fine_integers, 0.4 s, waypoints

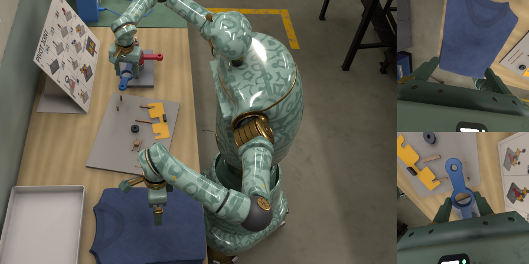R 493 -200 956, 0 0 -100, 96 -28 0, 53. L 438 415 1024, 0 0 -100, 0 -100 0, 110. Base. Camera 500 1082 2164, -15 -62 -77, -99 15 7
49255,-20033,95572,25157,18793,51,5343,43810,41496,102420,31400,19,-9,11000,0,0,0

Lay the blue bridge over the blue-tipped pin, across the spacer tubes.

45031,-35834,97616,23382,20994,-67,4315,43772,41503,102436,31412,20,10,11000,-4,-8,1
